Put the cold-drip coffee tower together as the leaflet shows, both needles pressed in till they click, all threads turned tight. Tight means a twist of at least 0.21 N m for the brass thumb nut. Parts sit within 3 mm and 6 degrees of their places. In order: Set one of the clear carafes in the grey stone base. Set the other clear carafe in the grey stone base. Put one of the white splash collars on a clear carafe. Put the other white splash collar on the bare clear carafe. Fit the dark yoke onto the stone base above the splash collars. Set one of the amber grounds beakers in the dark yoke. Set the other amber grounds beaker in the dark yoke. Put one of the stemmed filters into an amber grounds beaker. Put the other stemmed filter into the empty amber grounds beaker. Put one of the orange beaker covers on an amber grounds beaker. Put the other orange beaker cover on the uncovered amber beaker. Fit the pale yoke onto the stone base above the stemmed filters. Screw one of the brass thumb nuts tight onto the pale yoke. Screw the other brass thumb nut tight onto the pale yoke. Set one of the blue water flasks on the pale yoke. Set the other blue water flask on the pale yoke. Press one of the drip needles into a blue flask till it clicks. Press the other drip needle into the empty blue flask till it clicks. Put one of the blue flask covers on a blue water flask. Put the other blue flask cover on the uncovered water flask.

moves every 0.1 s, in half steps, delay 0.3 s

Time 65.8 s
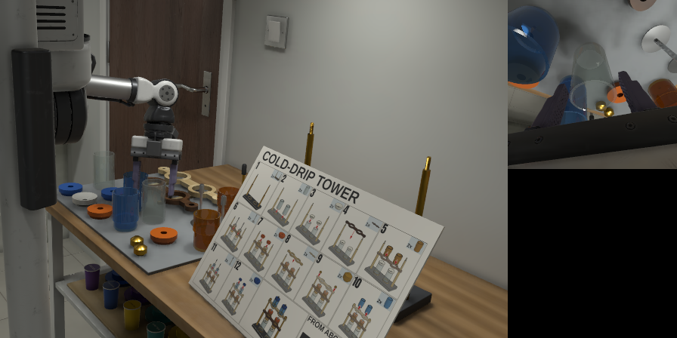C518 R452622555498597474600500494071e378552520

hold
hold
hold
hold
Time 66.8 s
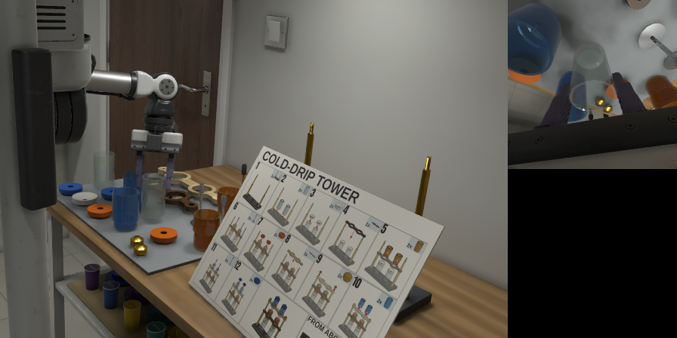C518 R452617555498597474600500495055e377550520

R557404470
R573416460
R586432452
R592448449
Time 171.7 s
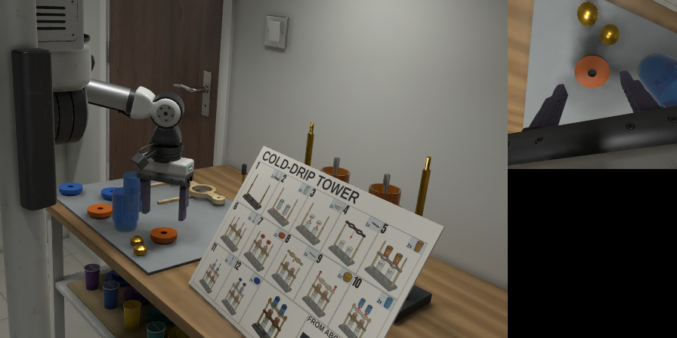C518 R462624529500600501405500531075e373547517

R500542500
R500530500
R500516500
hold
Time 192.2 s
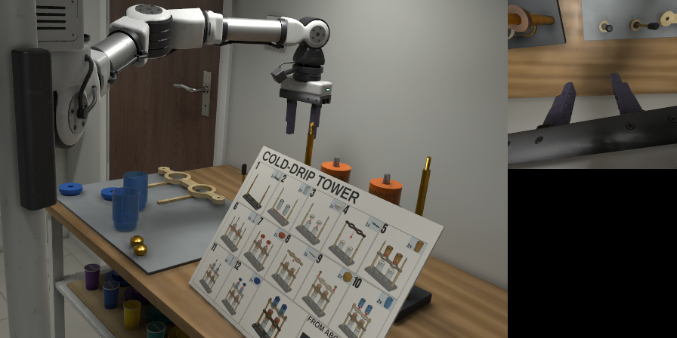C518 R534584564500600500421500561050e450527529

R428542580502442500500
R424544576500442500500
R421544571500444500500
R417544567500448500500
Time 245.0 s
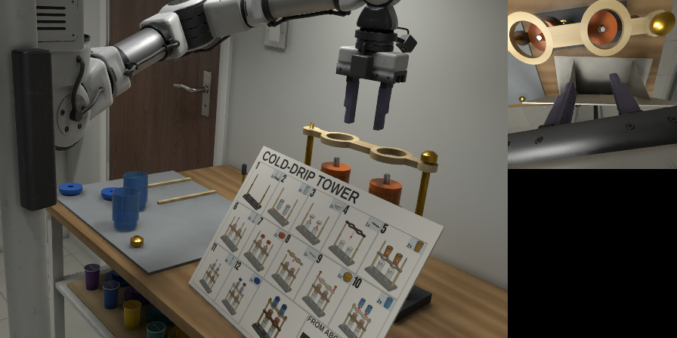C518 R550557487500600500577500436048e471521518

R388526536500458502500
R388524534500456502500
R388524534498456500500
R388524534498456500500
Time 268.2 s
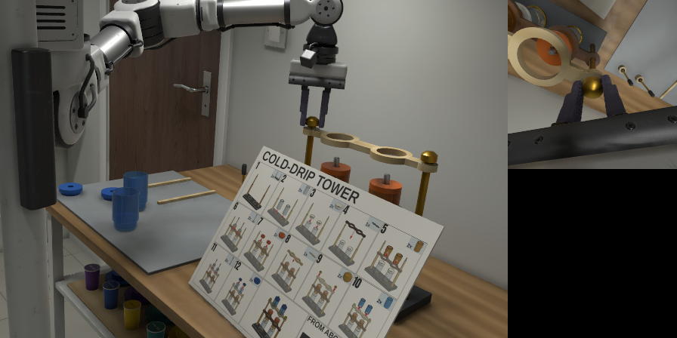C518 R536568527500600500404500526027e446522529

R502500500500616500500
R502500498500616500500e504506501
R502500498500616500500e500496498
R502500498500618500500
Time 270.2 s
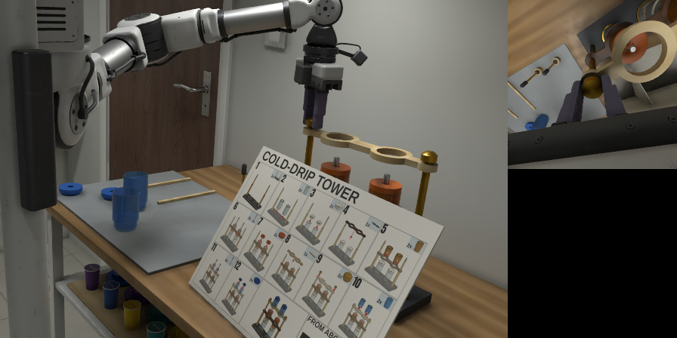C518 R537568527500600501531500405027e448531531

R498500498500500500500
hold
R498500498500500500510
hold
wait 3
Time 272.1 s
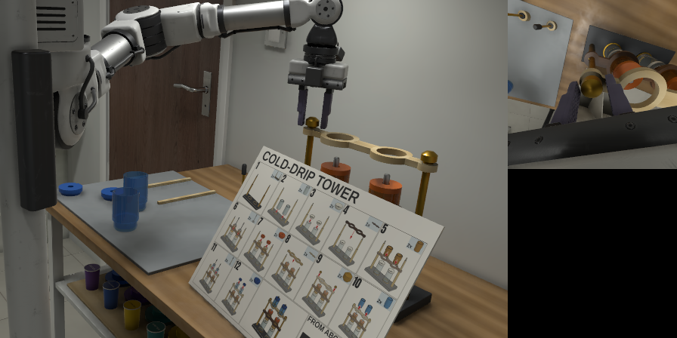C518 R537568527500600501597500476037e447527530

R500500500500384500500
R500500500500384500500
R500500500498384500500
R500500500500384500500
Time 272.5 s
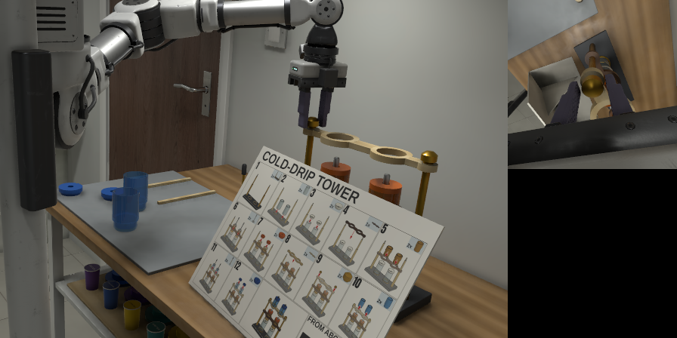C518 R537568527500600501583500556037e446523529

R500500500500384500500
R500500498500384500500e498494498
R500500500500384500500
R500500500500384500500e498496500
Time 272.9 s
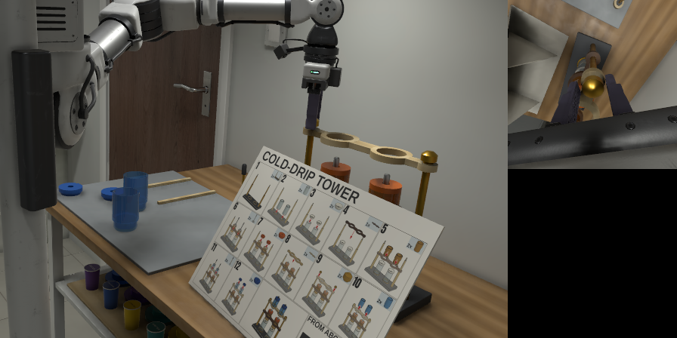C518 R537568527499600500515500599037e446518527

R500498500500384500500e500504502
R500500500500384500500
R500502500500384500500e500506502
R500500500500384500500e502504502
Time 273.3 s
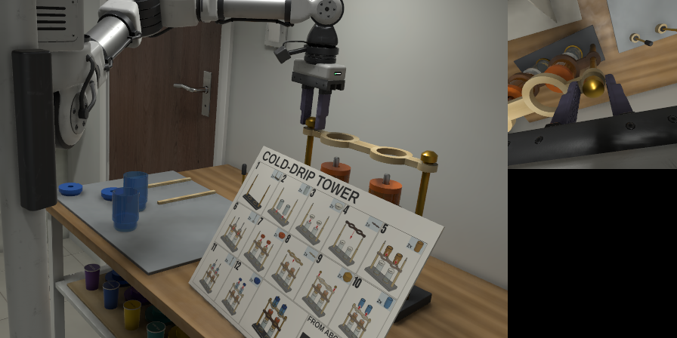C518 R537568527500600500437500578037e446516527

R500500500500384500500
R500498500500384500500e500496498
R500498500500384500500e502506502
R500502500500384500500
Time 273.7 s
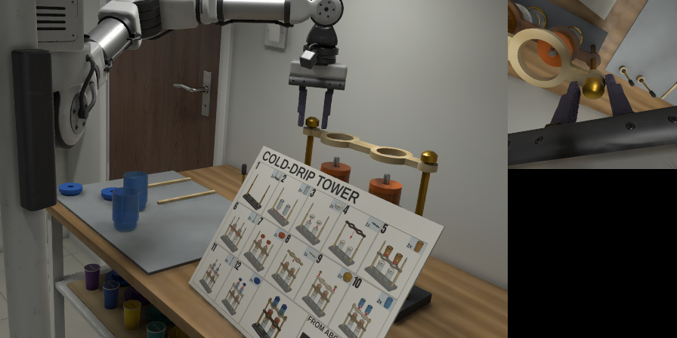C518 R537568527500600500400500507037e446518527

R500502500500384500500
R500500500500392500483
R500498500500430500500
hold
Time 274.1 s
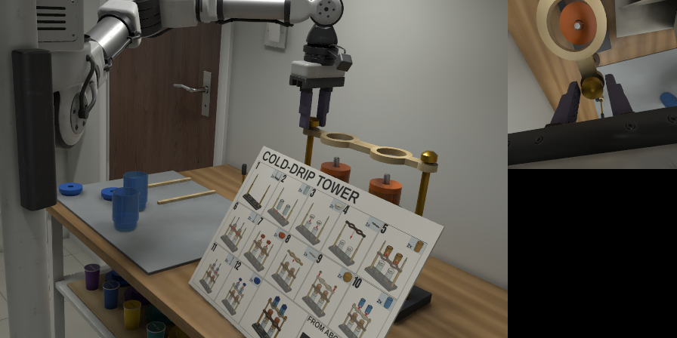C518 R537568527500600500427500431037e445517527

hold
R498500498500508502500
R498500498500546502500
R498500498500590500500
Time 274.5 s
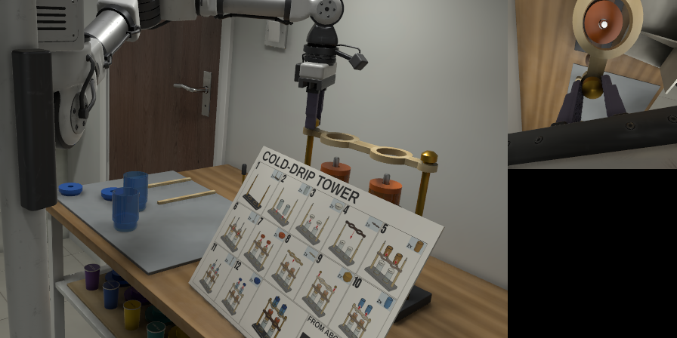C518 R537568527500600501461501408027e445513525

R498500498498614500490
R500500498500618500500
R500500498500618500500
R500500500500616500500
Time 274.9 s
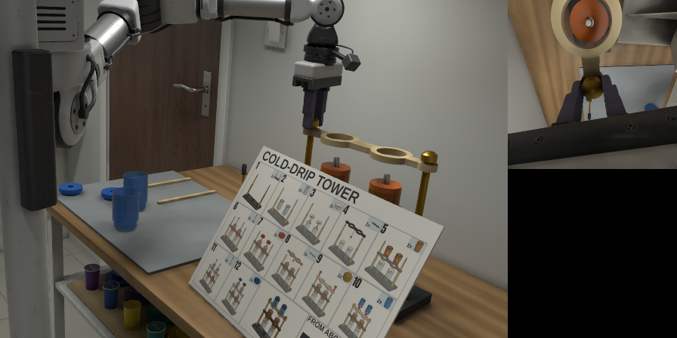C518 R537568527500600501428500431027e446514526

R500500500500616500500e504532511
R500500500500616500500
R502500500500616500500
R502500500500616500500
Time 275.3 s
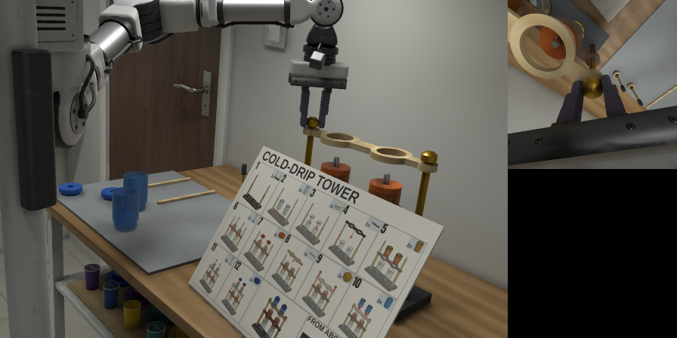C518 R536568527500600500400500506027e446520528

R502500500500616500500
R502500500500618500500
R502500498500616500500
R502500498500616500500
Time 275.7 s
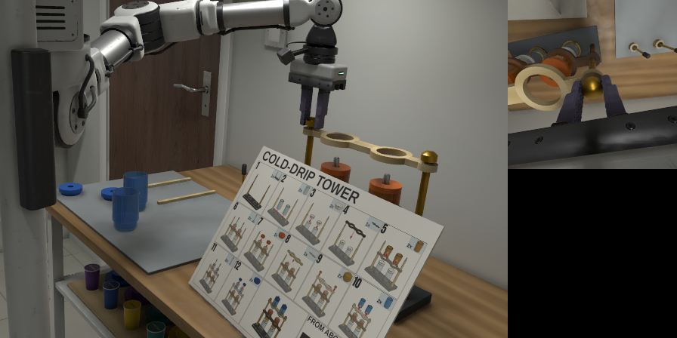C518 R536568527500600500437500578027e446525530

R502500498500616500500e500492498
R502500498500616500500
R502500498500616500500
R503500496500618500500
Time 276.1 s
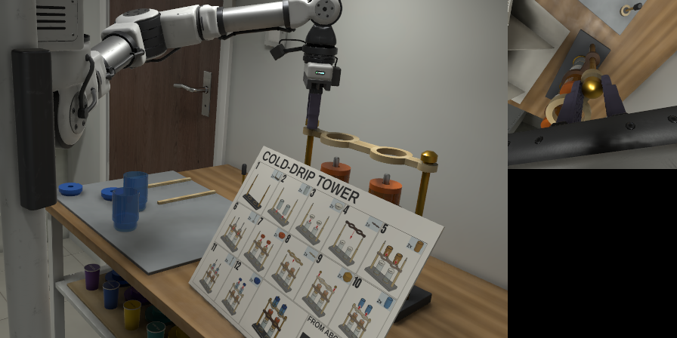C518 R536568527500600500515500599027e447528530

R503500496500618500500e498492498
R503500496500616500500
R503500496500616500500e500496498
R501500496500616500500
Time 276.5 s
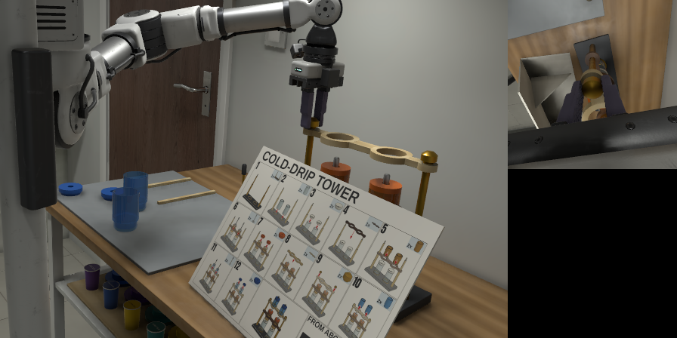C518 R536568528500600500583500556027e447529530

R501500496500616500500e498498500
R501500496500618500500e498488498
R501500496500618500500
R501500496500616500500
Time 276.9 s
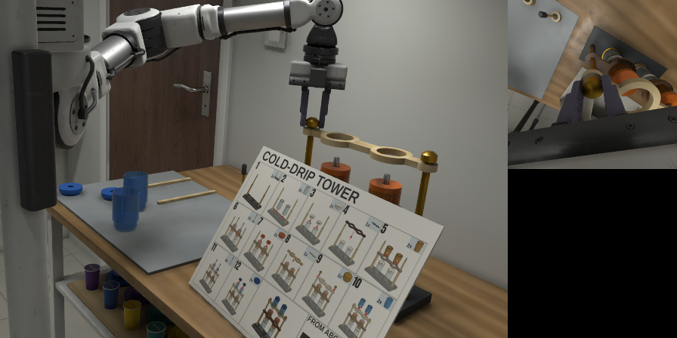C518 R537568528500600500597501477027e447528530

R499500496500616500500
R499500496500608500500
R499500496500570500500
R498500498500528500500
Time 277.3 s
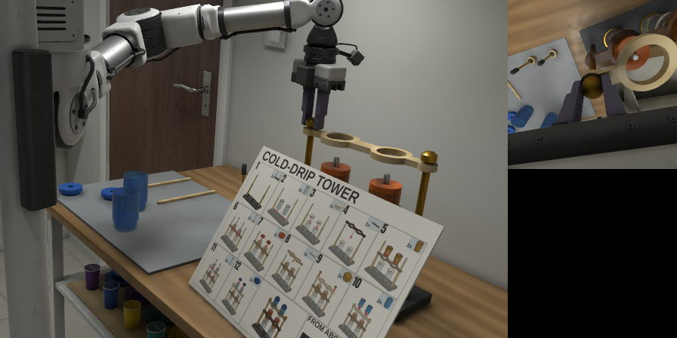C518 R537568528500600501549501413027e447528530

hold
R498500498
R498500498500500500511
hold
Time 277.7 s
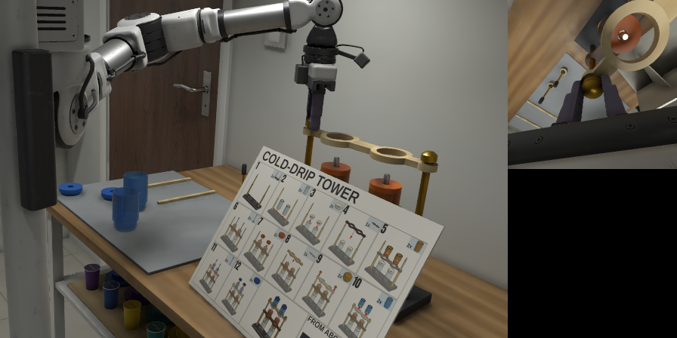C518 R537569527500600501509500400027e448530531

hold
hold
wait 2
R500500500500492500500
R500500500500452500500
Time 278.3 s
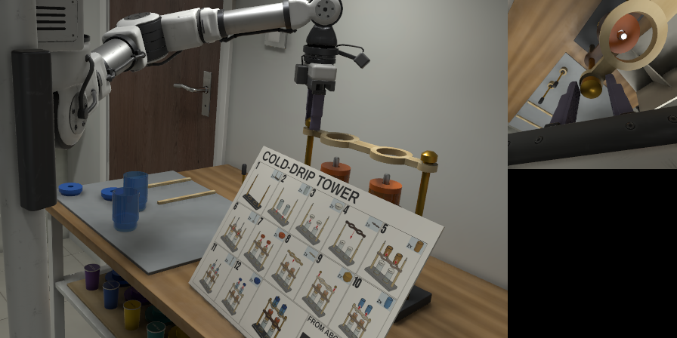C518 R537568527500600501509501400038e448530531

R500500500500408500500
R500500502498384500500
R500500500498380500500
R500500500500378500500
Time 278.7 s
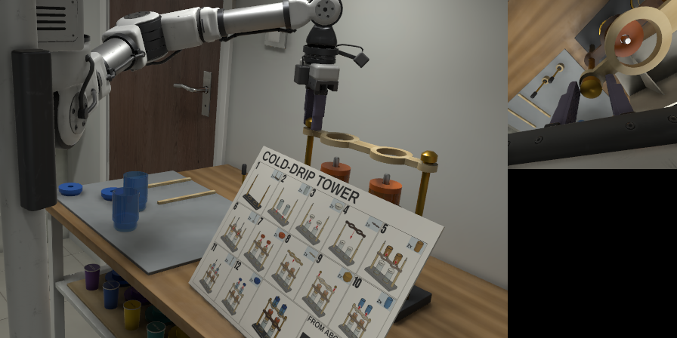C518 R537569527500600501530501405038e448530531

R500500498500378500500
R500500498498380500500
R500500500498380500500
R500500500500380500500
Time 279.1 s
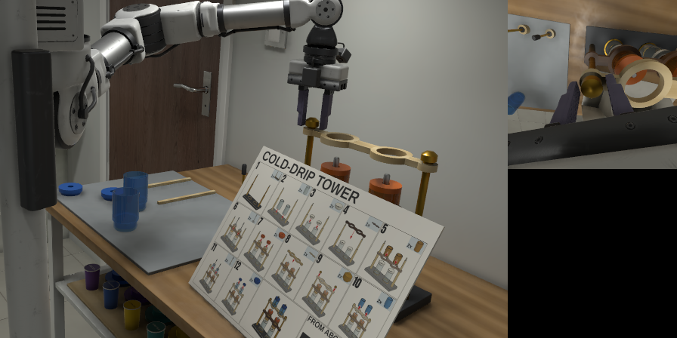C518 R537569527500600501592500461038e447526530

R500500500500378500500
R500500500500378500500
R500500500500380500500
R500500500500380500500
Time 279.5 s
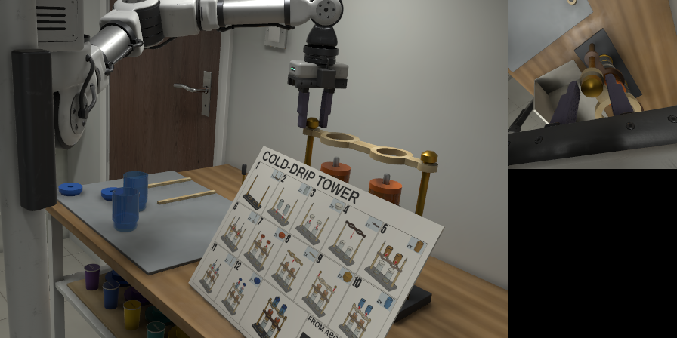C518 R537569527500600501590500544038e446522529

R500500500500380500500e498498500
R500498500500378500500
R500500500500380500500e498498500
R500500500500380500500e500504502
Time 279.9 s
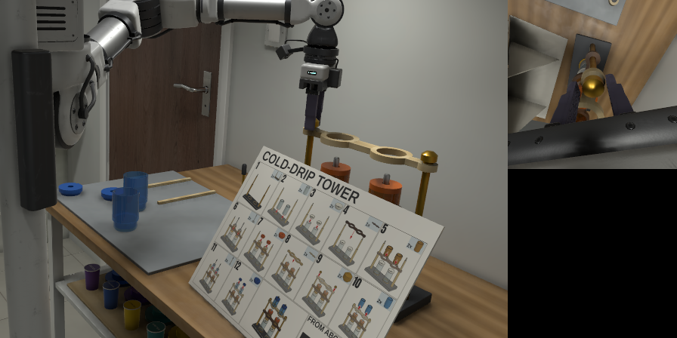C518 R537569527499600501525500597038e446517527

R500500500500380500500
R500500500500378500500e498506502
R500500500500378500500e498506502
R500502500500380500500
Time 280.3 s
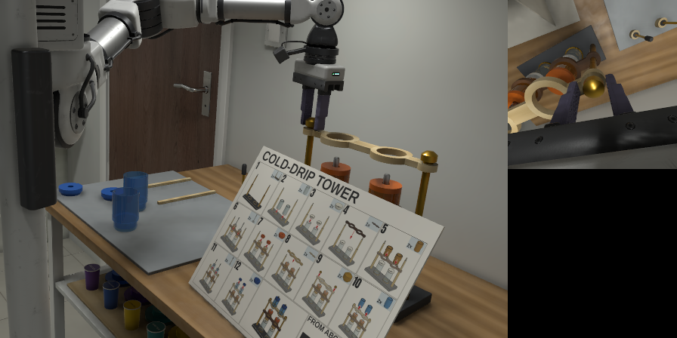C518 R537569527500600500443500582038e446517527

R500500500500388500482e500500500
R500498498500426500500
R500500500500470500500e501512504
hold
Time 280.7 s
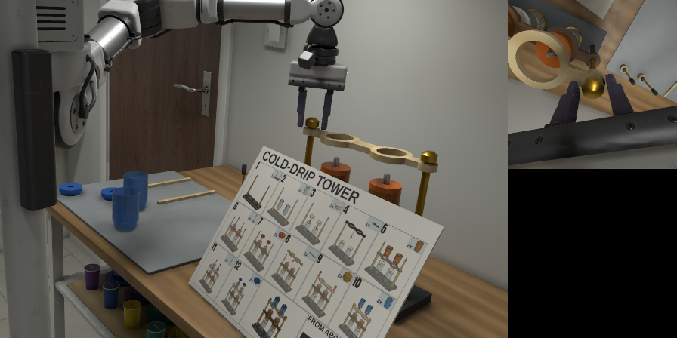C518 R537569527500600500401500511038e446517527

hold
hold
R500500500500508500500
R500502500500546500500
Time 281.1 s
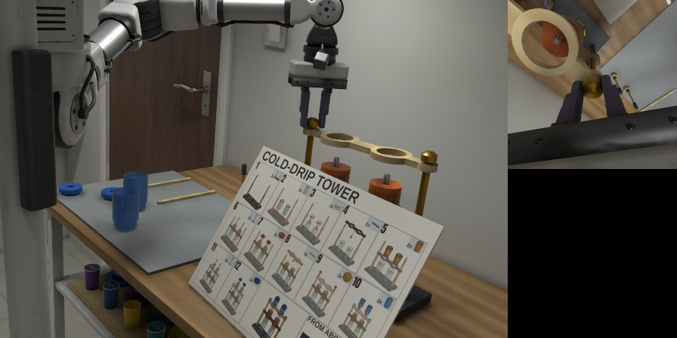C518 R537568527500600500401500488027e446518527

R500502500500588500490
R502502500500610500500
R502502500500616500500
R502500500500616500500
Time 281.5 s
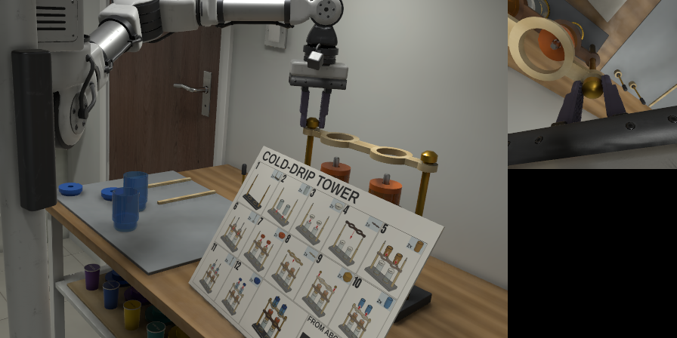C518 R536568527500600500400500509027e446519528

R502500500500616500500
R502500500500616500500
R502500498500616500500
R504500499500616500500
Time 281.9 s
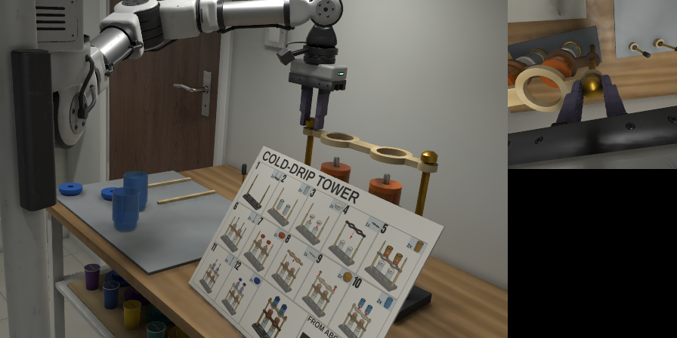C518 R536568527499600500438499579027e446523529

R504500499500616498500
R504500499500616498500e500498500
R503500496500616500500
R503500496500616500500
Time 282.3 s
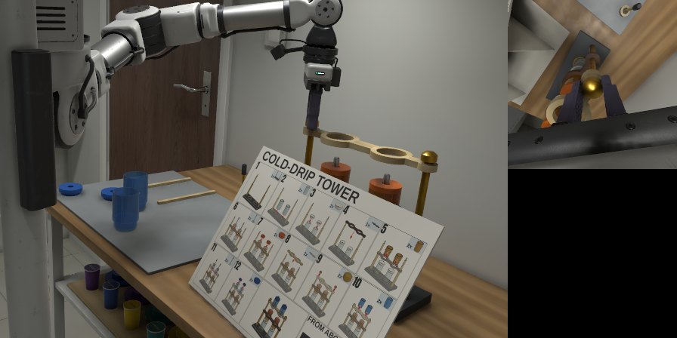C518 R536569527499600501516500599027e447527530

R503500496500616500500
R503500496498616500500e500494498
R503502494498616500500e499482496
R501500494500616500500
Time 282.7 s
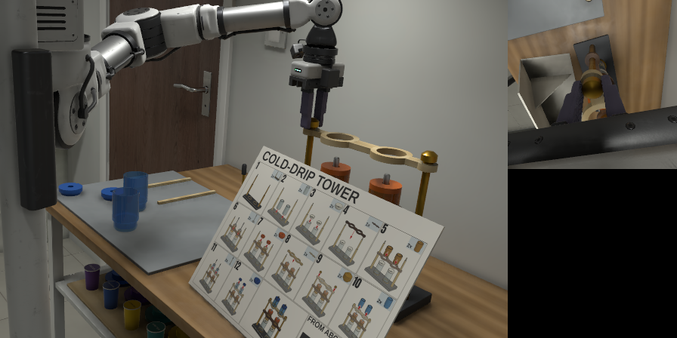C518 R536569528500600501583500556027e447528530

R501500496500616500500
R501500494500616500500
R501500496500610500500e500492498
R501500496500572500500
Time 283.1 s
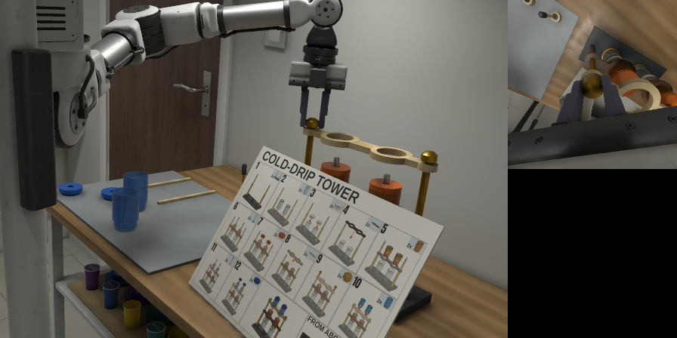C518 R537569528500600501597500477027e447527530

R500500498500532500500
hold
hold
R502500498498502500521
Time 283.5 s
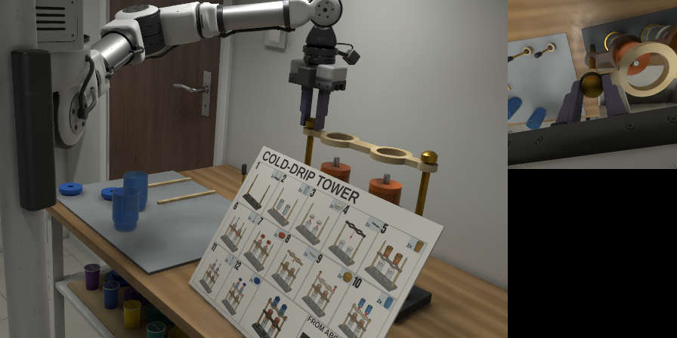C518 R536569527500600501568501426027e447527530

hold
hold
R502500498500502500500
hold
hold
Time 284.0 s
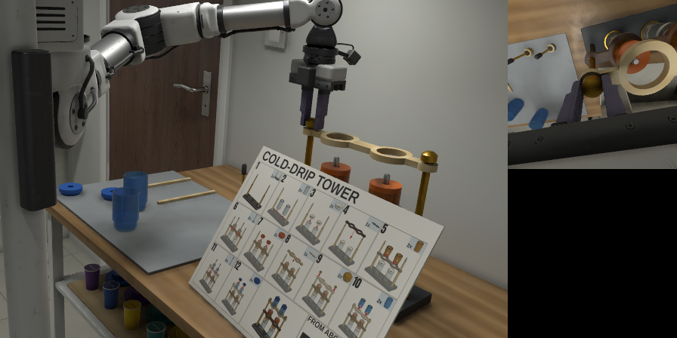C518 R536569527500600500567500425027e447527530

R498498502
R498484500
R498466500500500500527
R494450499
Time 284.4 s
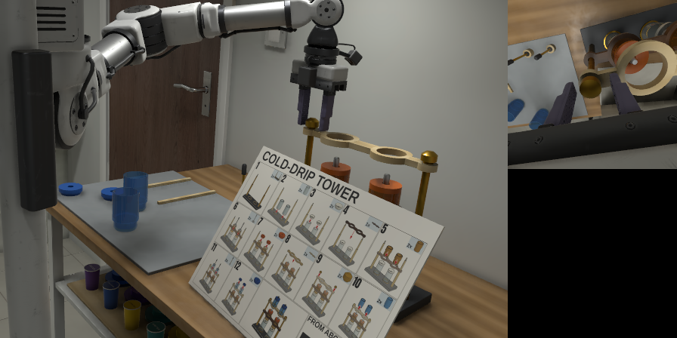C518 R537569527500600501566501425048e447527530

R486446502500498500500
R471458506500496500500
R452480507500494500500
R430504510500494500500
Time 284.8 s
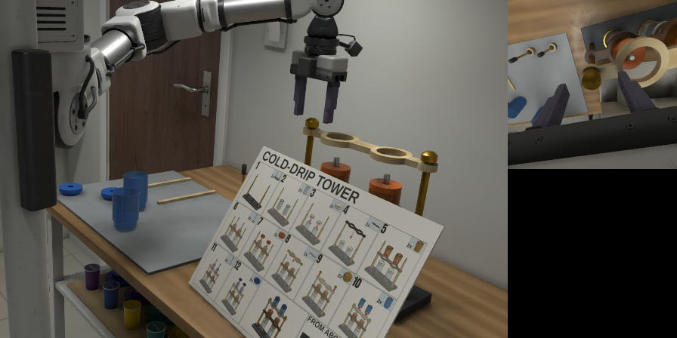C518 R536563527500600500566500425075e447524529

R409522513500492500500
R399536516500492500500e395518511
R397544515498494502500e394520505
R397550515498494502500
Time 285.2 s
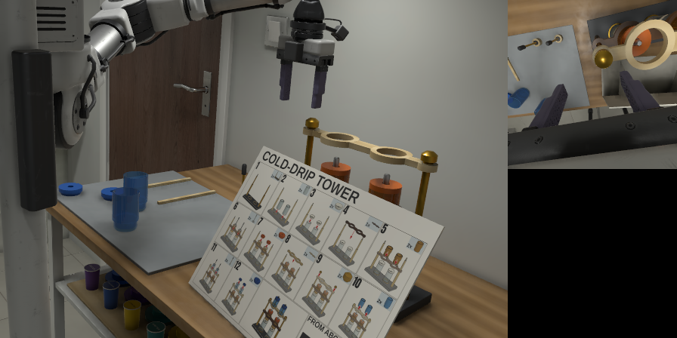C518 R527558529500600501569500427075e438522530

R399552516500492502500
R399550514500490500500
R399550514500490500500
R399550516500492500500
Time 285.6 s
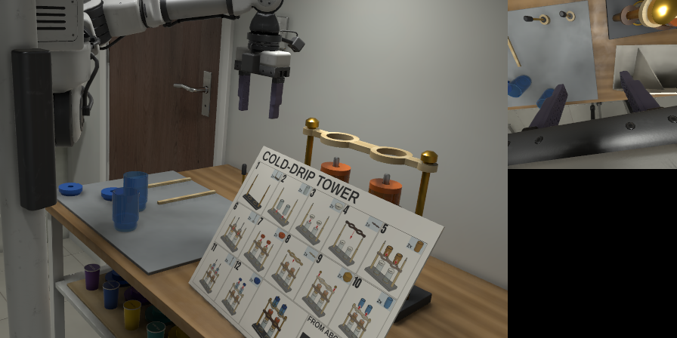C518 R506566532500600500572500431075e416526531

R399550516500492502500
R399550516500492502500
R399552514500492502500
R399552516500492500500
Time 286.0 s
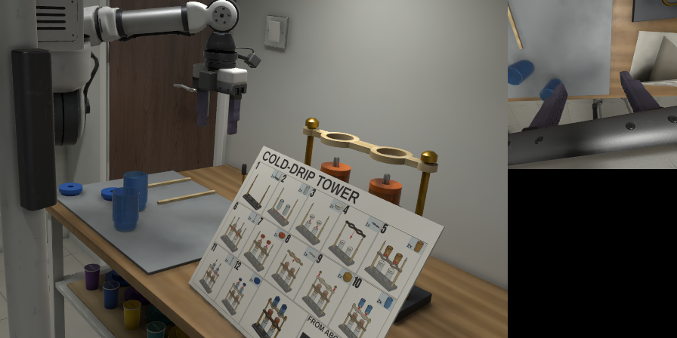C518 R485577535501600501576500436075e395534527

R399550516500492500500
R399552514
R403556512500494502500
R415558514500494502500
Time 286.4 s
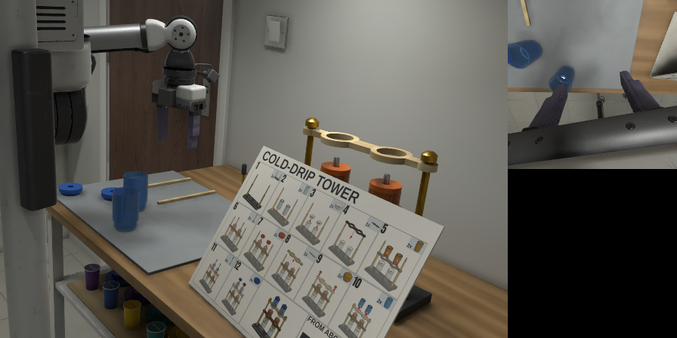C518 R464587539500600501580500440075e376541518

R432556512500494500500
R457548506500496500500
R482538501
R496522501
